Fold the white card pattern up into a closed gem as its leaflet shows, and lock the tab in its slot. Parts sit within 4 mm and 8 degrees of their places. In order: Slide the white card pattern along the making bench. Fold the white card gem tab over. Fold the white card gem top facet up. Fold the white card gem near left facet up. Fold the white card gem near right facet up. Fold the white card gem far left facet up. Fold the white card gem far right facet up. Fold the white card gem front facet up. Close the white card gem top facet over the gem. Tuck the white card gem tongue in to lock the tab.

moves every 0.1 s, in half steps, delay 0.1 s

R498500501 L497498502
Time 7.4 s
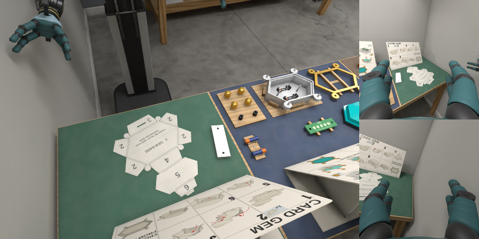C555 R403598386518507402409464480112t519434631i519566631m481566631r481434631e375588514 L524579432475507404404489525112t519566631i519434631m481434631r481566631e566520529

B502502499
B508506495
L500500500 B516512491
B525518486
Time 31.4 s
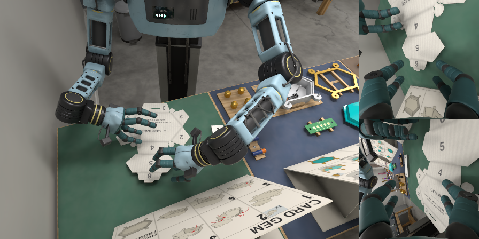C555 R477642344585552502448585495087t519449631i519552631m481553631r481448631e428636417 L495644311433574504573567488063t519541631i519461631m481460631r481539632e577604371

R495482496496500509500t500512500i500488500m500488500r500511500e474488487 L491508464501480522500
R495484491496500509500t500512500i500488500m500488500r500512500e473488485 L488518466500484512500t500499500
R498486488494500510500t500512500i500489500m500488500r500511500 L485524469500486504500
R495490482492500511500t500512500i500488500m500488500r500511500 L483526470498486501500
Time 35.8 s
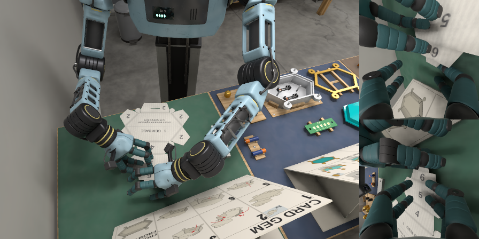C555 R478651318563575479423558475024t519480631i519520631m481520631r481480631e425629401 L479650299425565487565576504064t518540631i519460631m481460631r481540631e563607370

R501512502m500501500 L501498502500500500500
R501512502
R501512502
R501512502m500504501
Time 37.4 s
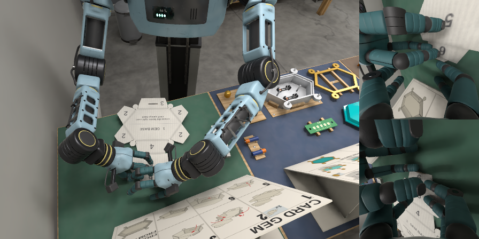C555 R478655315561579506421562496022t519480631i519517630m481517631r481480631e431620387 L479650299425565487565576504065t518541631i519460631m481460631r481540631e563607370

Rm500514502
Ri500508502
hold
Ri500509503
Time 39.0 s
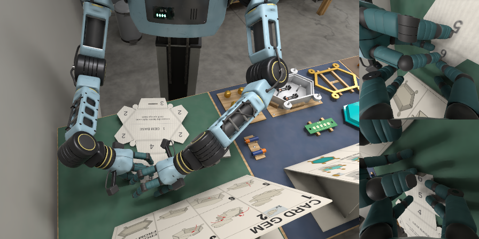C555 R478655315561579509421561497023t519480631i519519631m481521631r481480631e432619385 L481650300428565476560576526064t518540631i519460631m481460631r481540631e570609372

L501504511
L500506509500494500500
Rm500510503
R498508501500500500500i500514503
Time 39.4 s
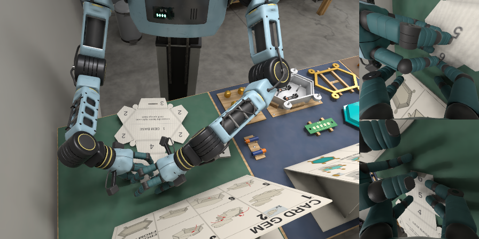C555 R478655315561579509421561497023t519480631i519519631m481522631r481480631e432619385 L482650301429565473558576530064t519540631i519460631m481460631r481540631e572610373

R499504503496500500500
R501500506493498499500m500509502
R500496509490498499500 Lt500502500
R499492510488498500500
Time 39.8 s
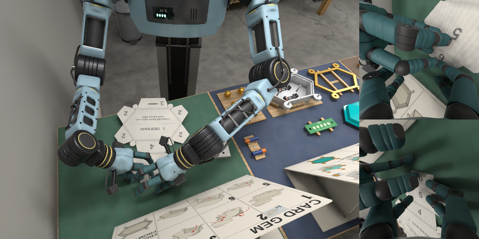C555 R479654315561579507421561496025t519480631i519521632m481522632r481480631e432619386 L482650302429565472558576531064t519540631i519460631m481460631r481540631e572610373

R492486511487498501500m500506501
R490480510486500499500i500508501m500504501 L499500503r500501499
R488474511485500497500i500504500m500501500
R488474511486500499500i500494499m500494499 Lt499501501
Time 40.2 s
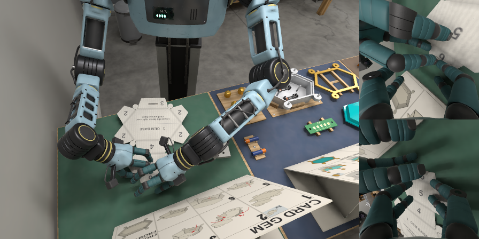C555 R478652316561579502421561490035t519480631i519530633m481528633r481480631e430622389 L482650301429565472558576531065t519541631i519460631m481460631r481540631e573610373

Ri500490498m500493498
Ri500490498m500493498
Rm500496499
hold
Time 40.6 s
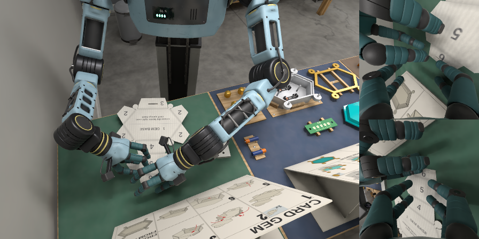C555 R476649317561579497421560487028t519480631i519523632m481522632r481480631e427624392 L482650302429565472558576531064t518540632i519460631m481460631r481541631e573610373

Lt500502499
Rt500497500i500503500m500503500r500497500
R500496504501500497500t500485500i500515500m500515500r500485500 Lt500503499
R499494507t500474500i500526500m500527500r500473500 Lr500500501
R500490512502500495500t500466500i500535500m500535500r500465500
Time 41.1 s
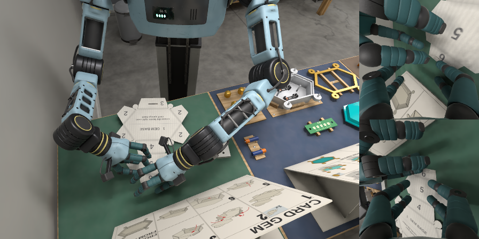C555 R476649317562579497422561487042t519471632i519528632m481528632r481472632e427624392 L482650301429565472558576531064t518540631i519460631m481460631r481541630e572610373

R498486517t500472500i500531500m500531500r500469500
R496484521502498495500i500522499m500522499r500478499
R493482525502498495500t500490499
R491480528502498492500
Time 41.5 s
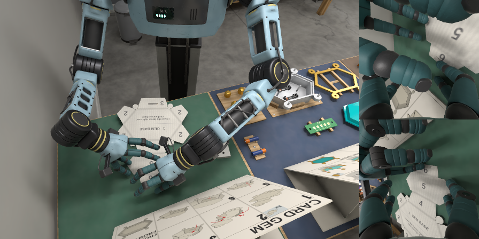C555 R476647320564577498424563487108t519438632i519563632m481563632r481437632e427624394 L482650301429565472558576531064t518540631i519460631m481460631r481540631e572610373

R490480531504500491500
R492482534503500489500
R494484538505500488500
R496486541504498486500 Lt501503501
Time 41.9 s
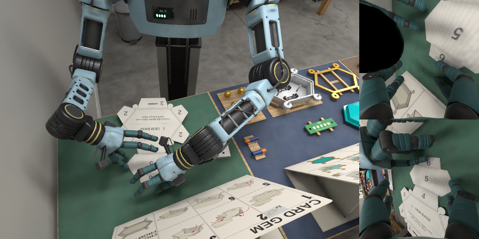C555 R474644325568573499427567488112t519434631i519565631m481566631r481435631e425626397 L482650301429565472558576531064t518540631i519460631m481460631r481540631e572610373

R498488542505498484500 Lr500501500
R499490544505500484500
R502492545505500481500
R502494545506500483500 Lt500503500
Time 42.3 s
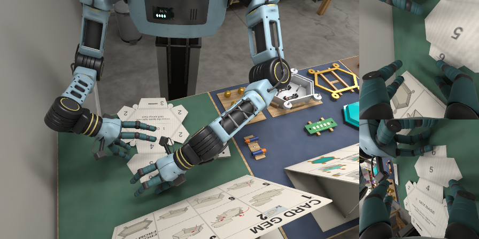C555 R474642332574567501433574490112t519434631i519566631m481566631r481435631e424629402 L482650301429565472558576531064t519540632i519460631m481460631r481540631e573610373

R503494542505498484500
R504496537505498484500
R507498533503500485500 Lt500503499
R508500530503500485500
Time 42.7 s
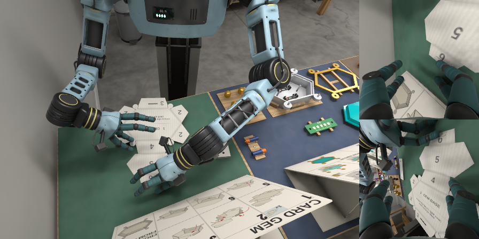C555 R474641338580560503441580491112t519434631i519566631m481566631r481435631e424632409 L482650301429565472558576530064t519540632i519460631m481460631r481540631e572610373

R508502527504500486500
R506502524503498489500
R506502519502498492500
R507504517502498492500
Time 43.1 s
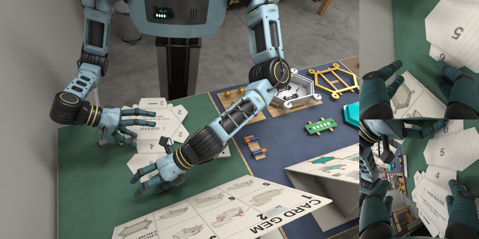C555 R475641343584553504447584493112t519434631i519566631m481566631r481435631e424634413 L482650301429565472558576530065t519541631i519460631m481460631r481540631e572610373

R507504512 Lt499503500
R506504510502500495500
R507504508
L508488502495506498500r500501499
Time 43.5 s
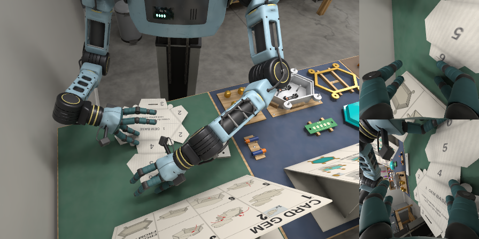C555 R476641345586550505450586493112t519434631i519566631m481566631r481435631e425635415 L482650301429565472558576531065t518541631i519460631m481460631r481540631e572610373

R506500503 L516474500488516495500
L523466496483526494500t500502501
R506496503499500498500 L526472490480532493500t500499500
R504502503 L515492487478534494500t501498500r500499500
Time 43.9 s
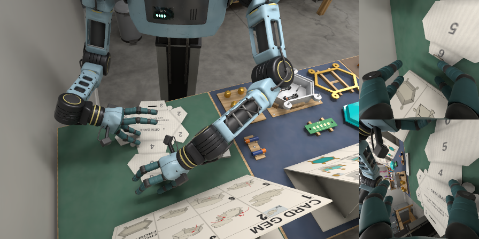C555 R477642345586550505450587494112t519434631i519566631m481566631r481435631e426635416 L484647301429565474562576520067t518543631i519460631m481460631r481541630e574609373

R502508503 L504512486479532496500t501498500
R501514502 L494520494483524498500
R501512502 L493518499490514499500t500499500
R501510502 L495512503
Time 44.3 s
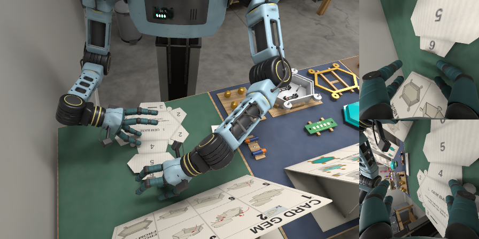C555 R477643345587549505451587493112t519434631i519566631m481566631r481435631e426636416 L485648299426564480566575501065t519541631i519460631m481460631r481540631e572608372

R502508503 L497508502
L499506503
hold
Rm500503499
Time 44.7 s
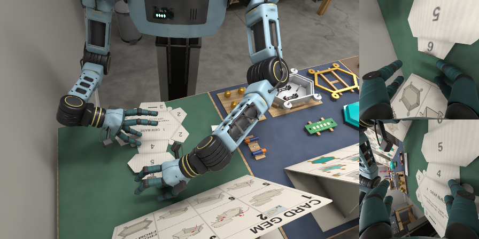C555 R477644345587550504451587493112t519434631i519565632m481563632r481435631e426636417 L484650299426564480566575499065t519541631i519460631m481460631r481540631e570608372

Rm500504498
Ri500502499m500505498
hold
Rm500506498 L500498504
Rm500507498 L503498510497500499500
Ri500503499m500507497 L503498514
Rm500508497 L505498518
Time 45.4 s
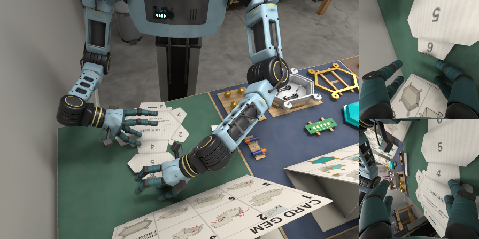C555 R477644345587550505450587493112t519434631i519564631m481563632r481435631e426636417 L484650300426565480566575499064t519540631i519460631m481460631r481540631e571609372

L506498519497500499500
Rm500508497 L506498519496500500500
Ri500503499m500509496 L506498519495500498500
L504496519495504498500
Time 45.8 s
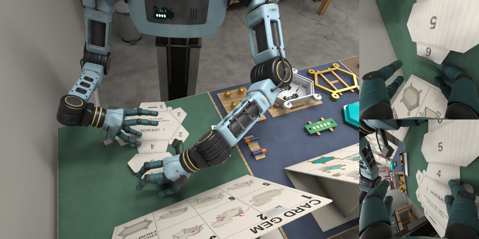C555 R477644345587550505450587493112t519434631i519565631m481563632r481435631e426636417 L485650302427565478567575497064t519540631i519460631m481460631r481540631e574610373

L501496518495506498500
Rm500510496 L498496517496510500500
L496496518494510501500
L496494518491514500500
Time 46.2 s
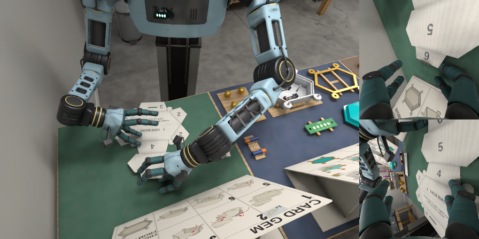C555 R477644345587550504451587493112t519434631i519565631m481564632r481435631e426636417 L485649305427565478567574493064t519540631i519460631m481460631r481540631e576610374

L496486521493514499500
Rm500511495 L492472523497516499500
Ri500502498 L492456527504512500500
L492446534512508500500e512478489
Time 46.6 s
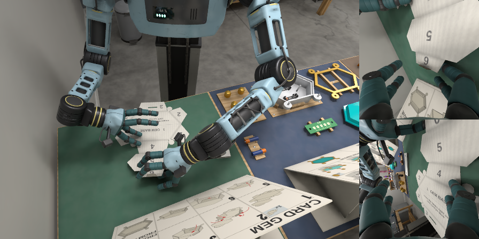C555 R477644345587550504451587493112t519434631i519566631m481564632r481435631e426636417 L484647308425564482566573485064t519540631i519460631m481460631r481540631e577610375

Rm500512495 L498446545520502503500
L508454555526498510500
L519470558531494515500
Ri500503500m500513494 L522486552530494517500
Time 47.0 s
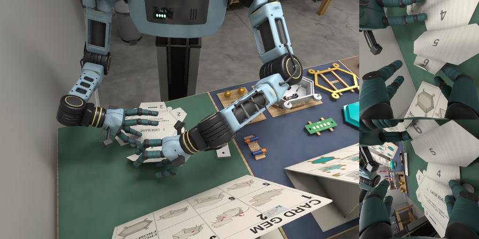C555 R477644345587550505451587493112t519434631i519565630m481564632r481435631e426636416 L484639315424564489565576490065t519541631i519460631m481460631r481540631e581608374

R501506502 L523498542528494517500
L522504536525494516500
L521506529524494514500
Rm500514493 L519510526523494512500
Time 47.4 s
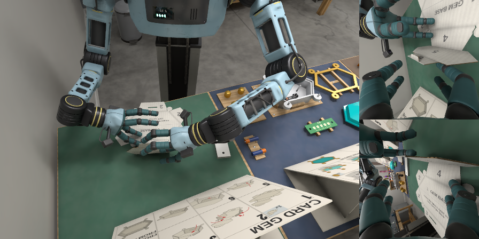C555 R477644345587550505451587493112t519434631i519566631m481564632r481435631e426636416 L487637323418557496557582506065t519540631i519460631m481460631r481540631e587610379

L516512521522494511500
L515514519520494512500
L513512515518494511500
Rm500515493 L509508511
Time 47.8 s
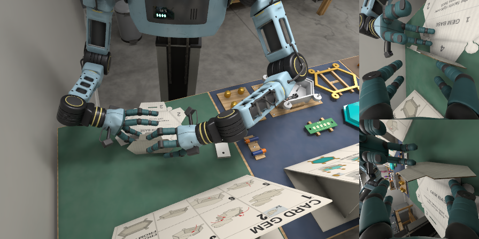C555 R477644345587550504450587493112t519434631i519566631m481564631r481435631e426636416 L490639327414552499551584518064t519540631i519460631m481460631r481540631e590613382

hold
hold
Rm500515493
Rm500516493
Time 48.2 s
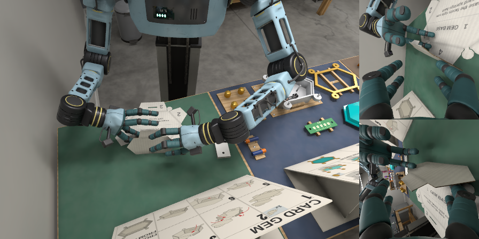C555 R477644345587550504450587493112t519434631i519566631m481564631r481435631e426636416 L491640328413549500548585523064t519540631i519460631m481460631r481540631e591614384

hold
hold
Rm500516492
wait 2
Ri500502499m500517492 L498500501
Rm500517491
hold
Ri500501499
R499506503
Rm500518491 Lt500501500
hold
Ri500501500e497494502 L498502501e497494499
R499508503e497488504 Le496490500
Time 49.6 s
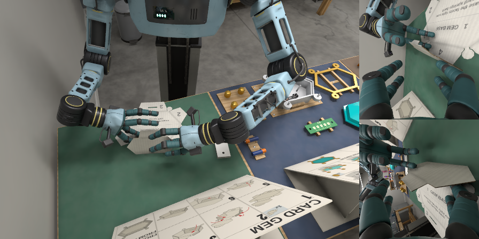C555 R477644345587550505451587494112t519434631i519566630m481564631r481435631e426636416 L491640328413549500548585523064t519540631i519460631m481460631r481540631e591614384

Re498480505 Le494484501
Rm500518491e502474508 Le493482504
Rm500519491e504468507 Le491476505
Re505462509 Le490472506
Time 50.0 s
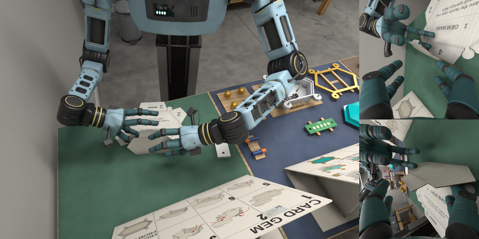C555 R478644345587550505451587493112t519434631i519566631m481565631r481435631e425633417 L491640328413549500548585523065t519541631i519460631m481460631r481540631e590612385

Re505458509 Le488468507
Ri500499500m500519490e504454507 Le486466508
Re506452506 Le483464507
Re507450505 Le483464507
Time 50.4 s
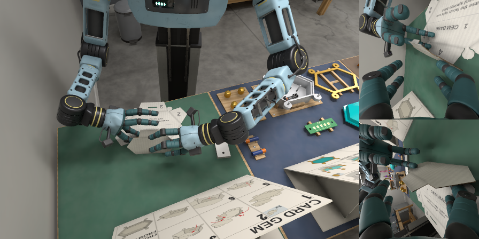C555 R477644345587550505451587494112t519434631i519566631m481565632r481435631e426626418 L491640328413549501548585523065t519541631i519460631m481460631r481540631e588607386

Re506450503 Le482462508
Rm500520489e506448503 Le481462506
Re507448501 Le481460506
Re506450499 L501500502e480462505
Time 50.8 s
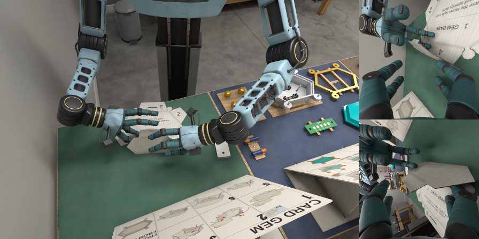C555 R477644345587549505451587494112t519434631i519565631m481565632r481435631e427617419 L491640328413549501548585523065t519541631i519460631m481460631r481540631e586601387

R499508503m500520489e506456499 Le481466504
Re505462497 Lt499500500e483472503
Rm500520489e505470497 L500498500e487476501
Le488482500
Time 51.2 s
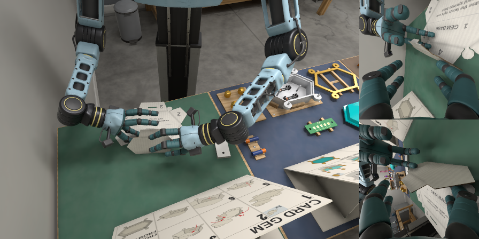C555 R477644345587549505451587494112t519434631i519565631m481565631r481435631e428610418 L491640328413549501547585523065t518541631i519460631m481460631r481540631e583595388

R499506503 Lt500499501
hold
Rm500521489
Lt501500500
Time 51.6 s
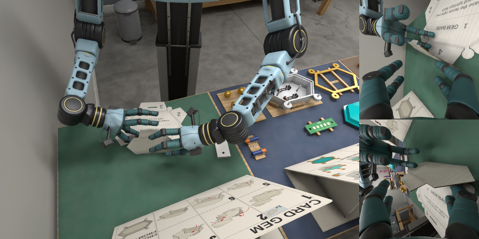C555 R478644345587550505451587494112t519434631i519565631m481565631r481435631e428607418 L491640328413549500548585523064t518540632i519460631m481460631r481540631e581593388

hold
hold
hold
L538494515501496493500t500493499i500509500m500509500r500491500
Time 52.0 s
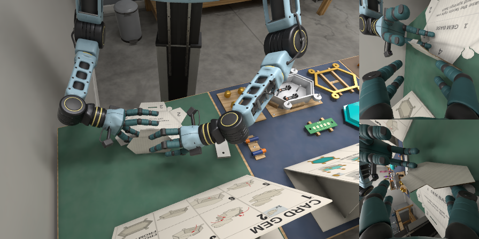C555 R478644345587550505451587494112t519434631i519565631m481565631r481435631e428607418 L491640328413549500548585523064t519540632i519460631m481460631r481540631e581593388

Rm500521488 L576490533501490486500t500489499i500512500m500512500r500487500
L593492565498486476500t500489499i500512500m500512500r500487500
Ri500501500 L581498592493486472500t500488500i500512500m500512500r500488500
L560504615490486469500t500498500i500504500m500504500r500497500
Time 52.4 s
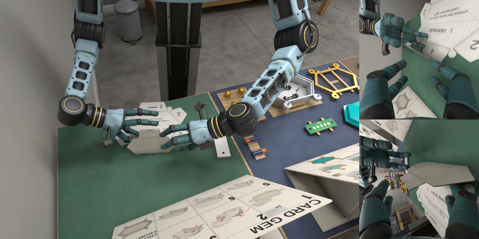C555 R478644345587549505451587494112t519434631i519565631m481565631r481435631e428607418 L501639332417555496552581526044t519530631i519469631m481469631r481530631e592591393

Rm500521489 L544508627489488467500t500489498i500517496m500517496r500484496
L530510632489486467500t500495500i500505500m500505500r500496500
L522514634490486469500r500497501
L510522632493484472500t500494499i500510498m500510498r500491498
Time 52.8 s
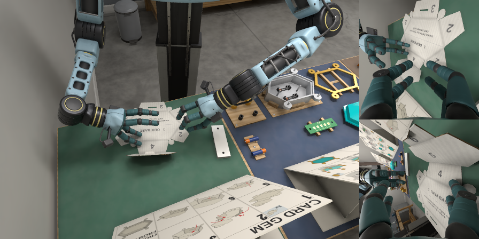C555 R478644345587550505451587494112t519434631i519566631m481566631r481435631e428607418 L510641352429569486565571526022t519520630i519482630m481482630r481518629e608585404

L496532628497480474500t500500501i500499501m500499501r500501501
L479542622499476478500
L469546612502472483500t500503501
Rm500520489 L471540576503478489500
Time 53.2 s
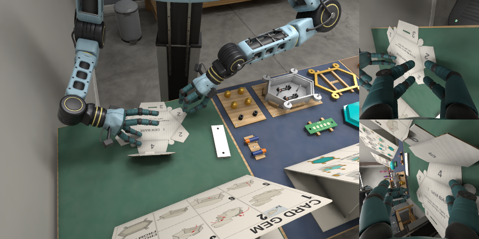C555 R478644345587550505451587494112t519434631i519566631m481566631r481435631e428607418 L511646373443579477572561531019t519519631i519483631m481483631r481518630e610588416

L480530539
L489524509
L490520499
L494518497
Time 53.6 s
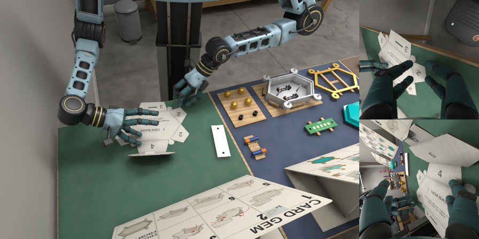C555 R478644345587550505451587494112t519434631i519566631m481566631r481435631e428607418 L507652382449582473572558539023t519520631i519480631m481480631r481520631e605594423

L494514497
L496510497
hold
hold
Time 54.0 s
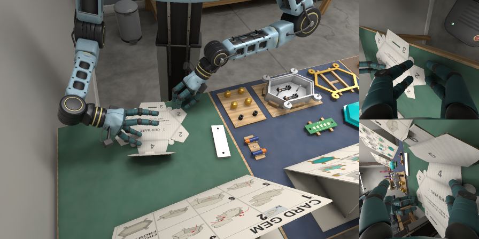C555 R478644345587550505451587494112t519434631i519566631m481566631r481435631e428607418 L506655382449582473572557539023t519520631i519480631m481480631r481520631e604595423

hold
Rm500520490 L496500497
L493502495499500498500
L490502494
L490502494
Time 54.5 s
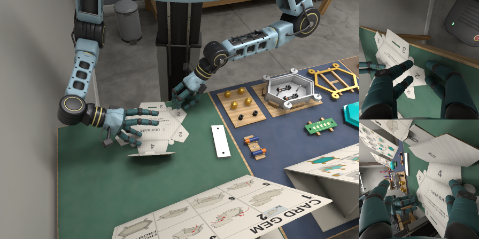C555 R478644345587550505451587494112t519434631i519566631m481566632r481435631e428607418 L506655381449582473572557539023t519520631i519480631m481480631r481520631e603595423

Rm500520488 L489502492t500501500
L489502492
hold
hold
